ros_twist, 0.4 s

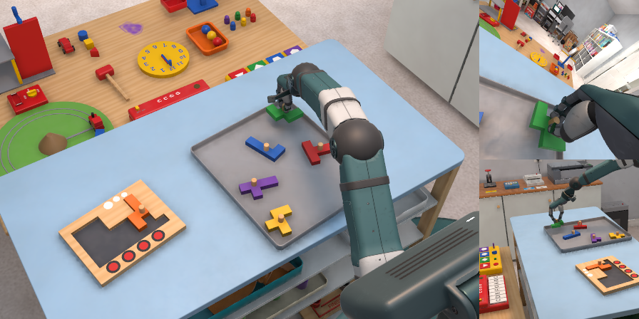R 651 -381 77, 0 -3 -100, 82 -58 1, 7, tips 15 35 124, 24 58 126, 6 55 125. Base. Camera -84 586 1277, 44 -47 -77, -73 -69 0

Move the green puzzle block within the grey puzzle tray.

twist: {linear: {x: -0.205, y: 0.125, z: 0.031}, angular: {x: -0.01, y: -0.03, z: -0.03}}
gripper: {position: 0.000}
thumb: {thumb_x: 0.001, thumb_y: 0.004, thumb_z: -0.001}
index: {index_x: -0.002, index_y: -0.003, index_z: -0.001}
middle: {middle_x: 0.000, middle_y: 0.000, middle_z: 0.000}
cmd_vel: {linear: {x: 0.000, y: 0.000}, angular: {z: 0.000}}
